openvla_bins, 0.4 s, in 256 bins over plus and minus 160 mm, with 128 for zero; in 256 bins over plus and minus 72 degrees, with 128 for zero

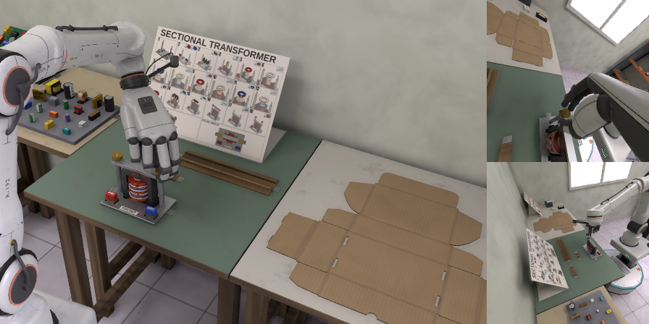R -194 12 1281, -5 81 58, 48 53 -70, 30, tips 22 41 177, 33 92 178, 9 93 178, -14 57 94, -30 55 85. Base. Camera 899, 5 -81 -58

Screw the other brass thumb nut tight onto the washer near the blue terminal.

128 128 128 128 128 128 7 128 133 128 128 122 128 128 122 128 128 128 128 128 128 128 128 128 128
